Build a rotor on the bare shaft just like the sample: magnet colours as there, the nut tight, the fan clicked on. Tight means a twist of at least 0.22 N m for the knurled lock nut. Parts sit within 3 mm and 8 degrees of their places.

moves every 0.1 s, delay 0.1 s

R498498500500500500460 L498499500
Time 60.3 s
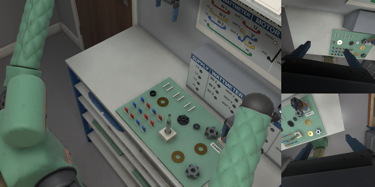C552 R566725375500600500552500415110e500673266 L519712532500600500552500415110e394677549

R494506504499502501460
R487517511499506502460
R480530519498511504464
R474539524497516506500
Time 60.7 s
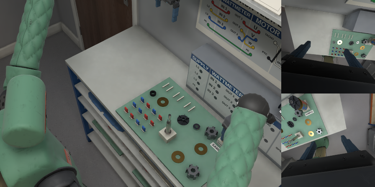C552 R562732379496600499545500411068e501671269 L518713532500600500552500415110e394677549

R471545528497520508500e522499527
R469546529497523509500e528506525
R469548528498525510500e534516522
R468546528499526511500e532515521
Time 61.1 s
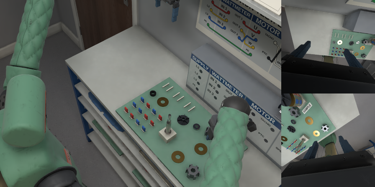C552 R551749389485599497519499402068e507671276 L518713532500600500552500415110e394677549

R468547528501527511500e534523517
R468545528502527511500e531523515
R468548528502526511500e528520517
R469549527503525510500e530528513
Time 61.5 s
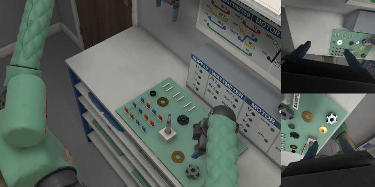C552 R539770401470595506480500402068e518678281 L518713532500600500552500415110e394677549

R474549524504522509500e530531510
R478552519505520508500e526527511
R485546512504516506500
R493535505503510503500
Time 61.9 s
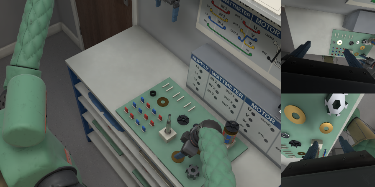C552 R528794411462590521450499414068e530689286 L519713532500600500552500415110e394677549

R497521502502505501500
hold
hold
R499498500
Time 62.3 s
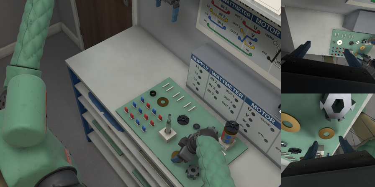C552 R528799411462589524446500416068e531691287 L518713532500600500552500415110e394677549

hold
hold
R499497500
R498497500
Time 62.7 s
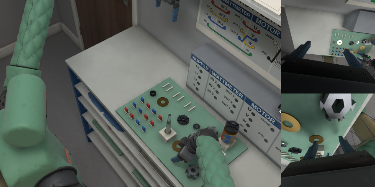C552 R528799411462589525446500416068e531691287 L518713532500600500552500415110e394677549

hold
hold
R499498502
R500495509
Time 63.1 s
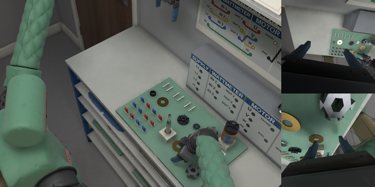C552 R528799411462589525446500416068e531691287 L518713532500600500552500415110e394677549

R501493518
R503493527e517508526
R503496530e520514527
R502503522
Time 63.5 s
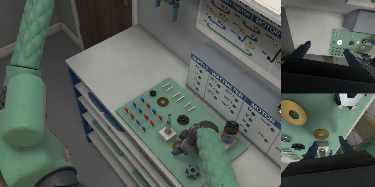C552 R529797420462589524446500416068e534691293 L518713532500600500552500415110e394677549

R500506511
R499504503
hold
hold
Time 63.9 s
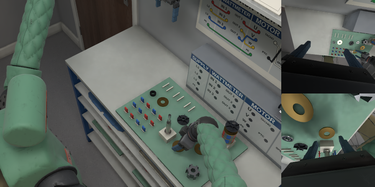C552 R530799424462589524446500416068e537693298 L518712532500600500552500415110e394677549

hold
R500506500
R499512500
R499513500
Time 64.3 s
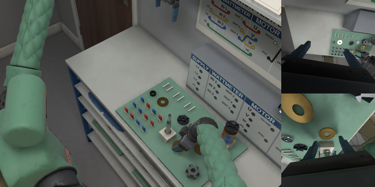C552 R530802424462589525446500416068e538694299 L518713532500600500552500415110e394677549

R499509499
R499505499
R499502499
R499500500
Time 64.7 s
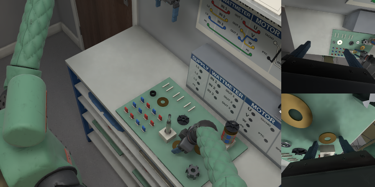C552 R530805424462589525446500416068e539695300 L518713532500600500552500415110e394677549

hold
R499499500
hold
R499499500500500500460
R499499500500500500460
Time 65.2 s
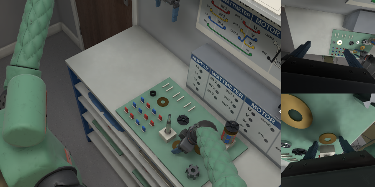C552 R530805424462589525446500416068e539695300 L518713532500600500552500415110e394677549

R499499500500500500460
R499498500500500500490
R499496500500500500490
R498486500500500500490
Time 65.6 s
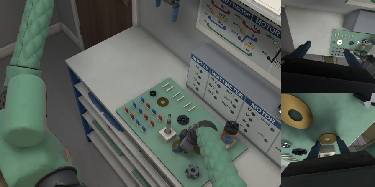C552 R530805424462589525446500416053e539695300 L518713532500600500552500415110e394677549

R498471500
R498452500500499500500
R497438502500498500500e494499486
R495430504500497500500e495500488
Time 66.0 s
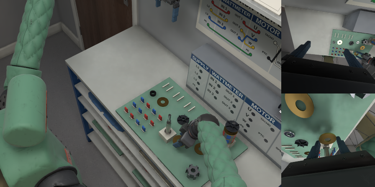C552 R530791424462589524447500415053e536691297 L518713532500600500552500415110e394677549

R493430506500497500500e494492497
R488434512500497500500e498493506
R483443518500497500500e503495514
R479463522e507498522
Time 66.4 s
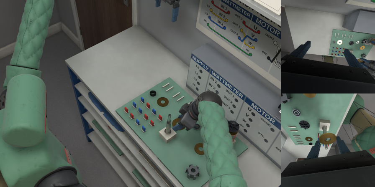C552 R525761429461589522451501413053e533688293 L518713532500600500552500415110e394677549

R479483523e513504525
R482503518500499501500e515510524
R488513512e512508519
R494512505e508505513
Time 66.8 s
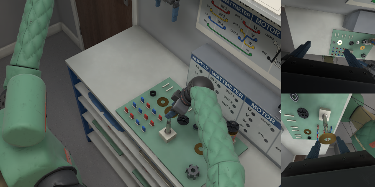C552 R519760437460589522452500412053e536689300 L518713533500600500552500415110e394677549

R497505501e505503508
R498501499e504503506
R498501499e504504506
R499501500
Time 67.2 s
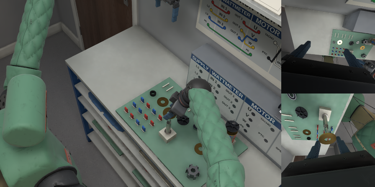C552 R518762437460589522452500412053e537690301 L518712532500600500552500415110e394677549

hold
hold
hold
hold
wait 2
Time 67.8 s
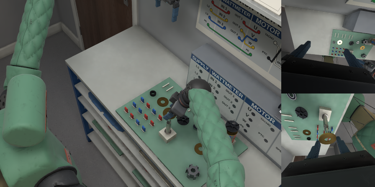C552 R518762437460589522452500412053e537690301 L518713532500600500552500415110e394677549

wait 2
R499515499
R499530498
R500531498
R500521499500500499500
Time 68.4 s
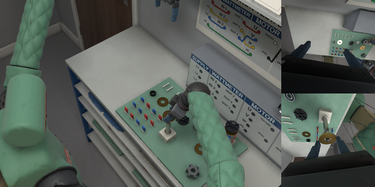C552 R518770437460589522452500412053e539692302 L518713532500600500552500415110e394677549

R499513500e507508508
R498508499
R499505499
R499503499
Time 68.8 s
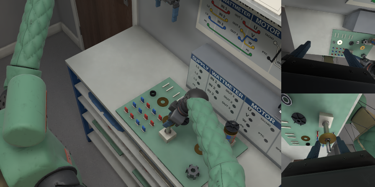C552 R518776437461589522452500412053e540694303 L518713532500600500552500415110e394677549

R499503500
R499503500
R499502500
hold
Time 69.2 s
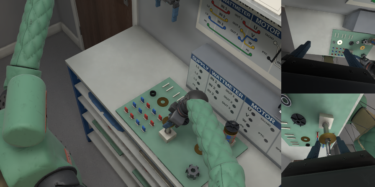C552 R519777437461589522452501412053e540694303 L518712532500600500552500415110e394677549

hold
R499500500
R499498500
R498498501
hold
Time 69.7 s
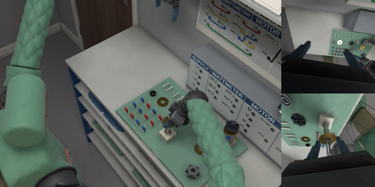C552 R519777437461589522452500412053e540694303 L518713532500600500552500415110e394677549

R498498499
R499499498
R500499499
hold
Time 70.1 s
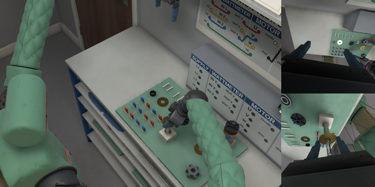C552 R518777437461589522452500412053e540694303 L518713532500600500552500415110e394677549

R500499501
R499499501
R498500500
R498501499
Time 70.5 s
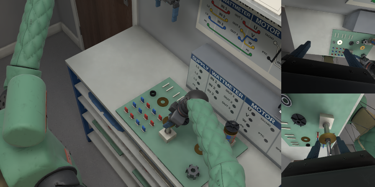C552 R519778437461589522452500412053e540694304 L518713532500600500552500415110e394677549

hold
hold
hold
R499514500
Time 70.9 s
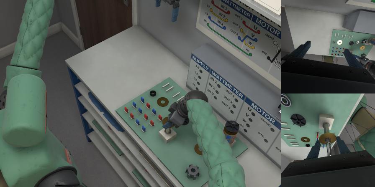C552 R519778437461589522452500412053e540694303 L518713532500600500552500415110e394677549

R499528500
R499532499e512516512
R500525499
R499518499
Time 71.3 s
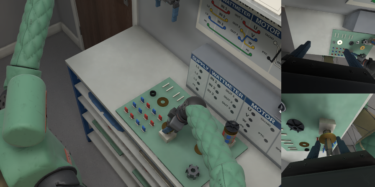C552 R519789437460589521452500412053e543697306 L518713532500600500552500415110e394677549

R499511500
R498507500
R499504500
R499502499
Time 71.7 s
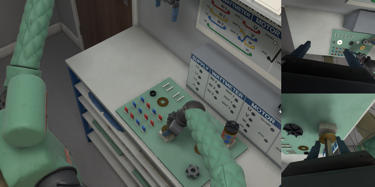C552 R518794437461589522452500412053e544699307 L518712532500600500552500415110e394677549

hold
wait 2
R499499500500500500515
hold
hold
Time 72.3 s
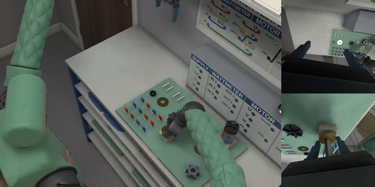C552 R518795437461589522452500412053e544699307 L518713532500600500552500415110e394677549

hold
hold
hold
R501494498
R505487496
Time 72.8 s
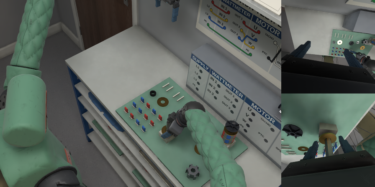C552 R519794437461589522452500412068e544699307 L518713532500600500552500415110e394677549

R510482488500499500500
R515483476500498500500
R520487462500496500500e496516464
R525492450500494500500e494524454
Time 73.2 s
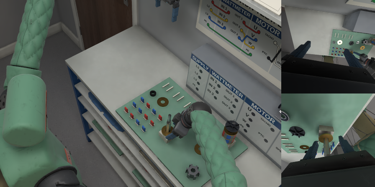C552 R524788430460589521454500411068e542700300 L518713532500600500552500415110e394677549

R527497443500493500500e491527452
R528500440499493500500e488529452
R527503443499493500500
R523509448499493500500
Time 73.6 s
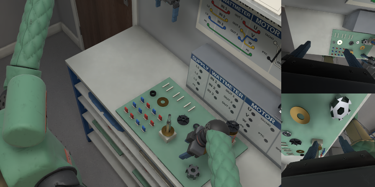C552 R536788404458589517464500407068e535714273 L518713532500600500552500415110e394677549

R517512460499495500500
R509515478499497500500
R503512491
hold
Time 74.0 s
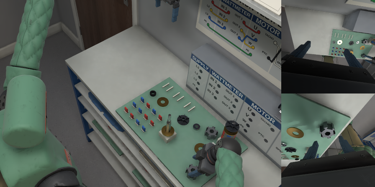C552 R541794392457589514468500405068e532720265 L518713532500600500552500415110e394677549

R499500500
hold
hold
R499509500
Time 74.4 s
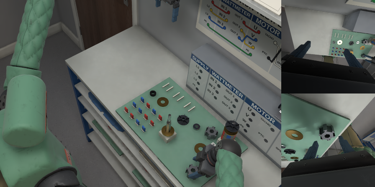C552 R542794392457589514468500405068e532720264 L518713532500600500552500415110e394677549

R499520500e508507507
R499520500e508508507
R499513500
R498508500
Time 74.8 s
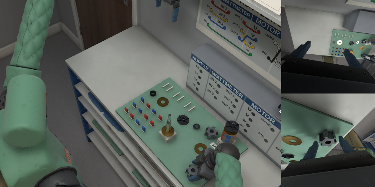C552 R542802392457589514468500405068e533722265 L519713532500600500552500415110e394677549

R498504500
hold
R499500500
hold
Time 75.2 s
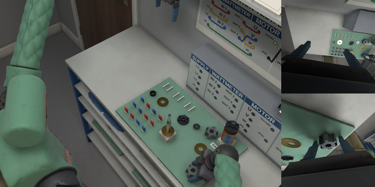C552 R542804392457589514468500405068e534723265 L518712532500600500552500415110e394677549

hold
R499498501500500500460
R498498501500500500460
R498498500500500500460
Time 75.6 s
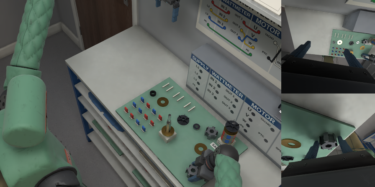C552 R542804392457589514468499405053e534723266 L518713532500600500552500415110e394677549

R499498500500500499490
R499496500500500500490
R499487500500500500490
R498474502
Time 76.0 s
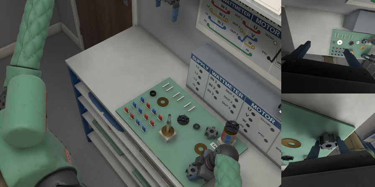C552 R542802392457589514468500405053e533723265 L519713532500600500552500415110e394677549

R494457509
R490444517500501500500e501478512
R485441526500502500500e504474521
R481446533500503500500e505468529
